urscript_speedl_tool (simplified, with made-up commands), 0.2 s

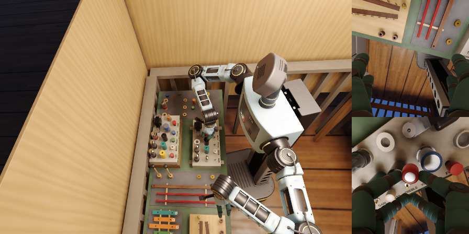R 54 1217 600, 0 100 0, 55 0 84, 19, tips 19 -18 131, 19 18 130, -19 5 127, -19 -7 127. L 70 1057 199, 0 100 0, -19 0 98, 112, tips 19 66 131, 19 -66 131, -19 -66 131, -19 66 131. Base. Camera 2176, -10 85 51, 99 12 0

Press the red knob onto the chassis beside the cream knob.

right: speedl(in_tool([-0.218, -0.177, -0.003, 0.00, 0.00, 0.00]), a=5)
right: rq_move(246)
right: set_thumb([0.000, 0.000, 0.000])
right: set_index([0.000, 0.000, 0.000])
right: set_middle([0.000, 0.000, 0.000])
right: set_ring([0.000, 0.000, 0.000])
left: speedl(in_tool([-0.001, -0.002, 0.000, 0.00, 0.00, 0.00]), a=5)
left: rq_move(0)
left: set_thumb([0.000, 0.000, 0.000])
left: set_index([0.000, 0.000, 0.000])
left: set_middle([0.000, 0.000, 0.000])
left: set_ring([0.000, 0.000, 0.000])
set_base([0.000, 0.000, 0.00])
